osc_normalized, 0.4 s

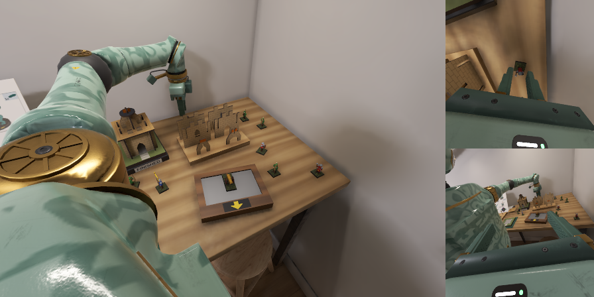R 352 -135 1144, -18 98 -7, 98 17 -12, 110. L 391 691 914, 1 0 -100, 54 84 1, 28. Base. Head 55 43. Camera 134 67 1330, 42 59 -68, 81 -58 0

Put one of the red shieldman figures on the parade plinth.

[0.000, 0.000, 0.000, 0.000, 0.000, 0.000, -1.00, 0.017, 0.003, -0.093, -0.001, 0.001, 0.028, 0.50, 0.000, 0.000, 0.000, 0.000, 0.000]
